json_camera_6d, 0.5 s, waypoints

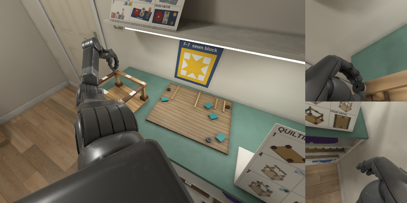R 431 488 103, -24 73 64, 92 -4 39, 96, tips 15 -12 123, 21 106 124, 4 106 125, -13 107 122, -28 104 102. L -261 -233 848, 2 65 76, -35 72 -60, 20, tips 16 -29 124, 24 -63 126, 6 -64 125, -9 -40 60, -21 -41 54. Base. Head 62 46. Camera 618, 0 -70 -72
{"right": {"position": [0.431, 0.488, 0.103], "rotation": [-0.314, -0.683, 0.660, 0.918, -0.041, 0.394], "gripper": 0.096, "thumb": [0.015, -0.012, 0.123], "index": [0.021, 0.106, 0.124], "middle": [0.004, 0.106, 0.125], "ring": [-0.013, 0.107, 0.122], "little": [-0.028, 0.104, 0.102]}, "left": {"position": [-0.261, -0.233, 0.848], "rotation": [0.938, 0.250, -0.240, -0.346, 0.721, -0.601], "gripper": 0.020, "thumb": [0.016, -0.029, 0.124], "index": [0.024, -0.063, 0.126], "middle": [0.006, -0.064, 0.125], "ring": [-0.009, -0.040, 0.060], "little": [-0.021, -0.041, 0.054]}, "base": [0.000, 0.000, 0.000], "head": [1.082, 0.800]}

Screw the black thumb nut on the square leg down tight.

{"right": {"position": [0.431, 0.487, 0.103], "rotation": [-0.314, -0.683, 0.660, 0.918, -0.042, 0.394], "gripper": 0.096, "thumb": [0.015, -0.012, 0.123], "index": [0.021, 0.106, 0.124], "middle": [0.004, 0.106, 0.125], "ring": [-0.013, 0.107, 0.122], "little": [-0.028, 0.104, 0.102]}, "left": {"position": [-0.260, -0.233, 0.848], "rotation": [0.722, 0.495, -0.483, -0.690, 0.569, -0.447], "gripper": 0.006, "thumb": [0.015, -0.038, 0.121], "index": [0.023, -0.056, 0.124], "middle": [0.006, -0.059, 0.123], "ring": [-0.010, -0.041, 0.057], "little": [-0.021, -0.041, 0.052]}, "base": [0.000, 0.000, 0.000], "head": [1.082, 0.800]}
